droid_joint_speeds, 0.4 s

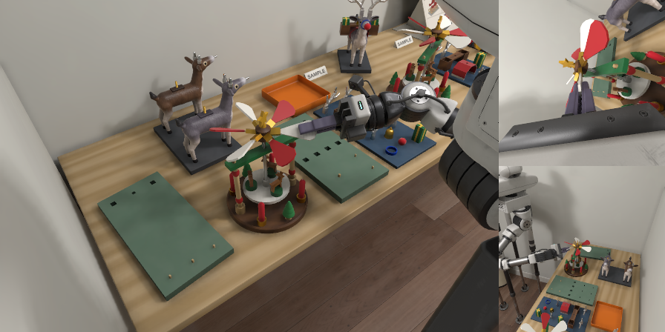R joints 99 61 -99 137 -57 47 0, 579 81 225, 23 95 -19, 47 -28 -83, 3. Torso joints 671. Base. Camera 43 370 679, 71 -22 -67, -33 -94 -4

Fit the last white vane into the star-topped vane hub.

[0.00, 0.00, 0.00, 0.00, 0.00, 0.00, 0.00, 0.82, 0.000, 0.000, 0.000, 0.000]
